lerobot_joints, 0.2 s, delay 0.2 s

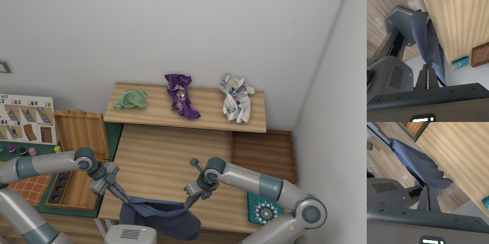R joints 139 53 -102 130 -39 73 -142, 348 -149 383, -10 37 -92, 56 -74 -36, 3. L joints 138 52 -106 130 146 -62 139, 350 107 382, -16 -52 -84, 94 -34 3, 5. Torso joints 641. Base. Camera -268 -207 1637, 64 7 -76, 10 -100 -1
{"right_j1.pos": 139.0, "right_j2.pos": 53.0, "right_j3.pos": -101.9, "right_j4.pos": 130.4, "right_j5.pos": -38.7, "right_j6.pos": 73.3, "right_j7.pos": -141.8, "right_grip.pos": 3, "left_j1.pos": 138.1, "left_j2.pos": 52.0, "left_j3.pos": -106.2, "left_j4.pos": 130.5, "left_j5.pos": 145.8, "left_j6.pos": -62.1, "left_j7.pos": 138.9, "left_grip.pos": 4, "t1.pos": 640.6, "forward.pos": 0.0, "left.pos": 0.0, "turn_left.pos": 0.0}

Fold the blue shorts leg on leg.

{"right_j1.pos": 133.0, "right_j2.pos": 54.4, "right_j3.pos": -108.2, "right_j4.pos": 138.2, "right_j5.pos": -51.2, "right_j6.pos": 65.6, "right_j7.pos": -138.2, "right_grip.pos": 0, "left_j1.pos": 132.2, "left_j2.pos": 50.9, "left_j3.pos": -112.6, "left_j4.pos": 136.8, "left_j5.pos": 133.4, "left_j6.pos": -53.6, "left_j7.pos": 139.5, "left_grip.pos": 0, "t1.pos": 641.5, "forward.pos": 0.0, "left.pos": 0.2, "turn_left.pos": 0.0}
